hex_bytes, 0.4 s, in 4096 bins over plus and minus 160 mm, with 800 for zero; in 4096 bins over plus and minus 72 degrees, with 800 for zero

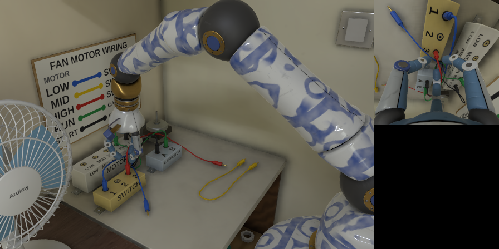R -165 481 778, -8 99 7, -66 -11 74, 27, tips 0 -21 147, 19 11 147, -19 11 147. Base. Camera 586, 0 45 89, 100 0 0

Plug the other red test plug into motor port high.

5D074F7278E378F76FCFA800800800800800800800800800800800800
